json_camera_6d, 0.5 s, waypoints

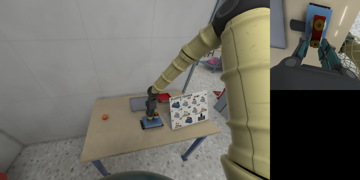R 133 198 785, 0 81 59, 8 59 -81, 34. Camera 782, 0 -81 -59
{"arm": {"position": [0.133, 0.198, 0.785], "rotation": [0.997, -0.049, 0.059, 0.076, 0.585, -0.807], "gripper": 0.034}}

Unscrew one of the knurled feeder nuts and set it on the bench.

{"arm": {"position": [0.134, 0.199, 0.785], "rotation": [0.999, -0.024, 0.028, 0.037, 0.587, -0.809], "gripper": 0.012}}
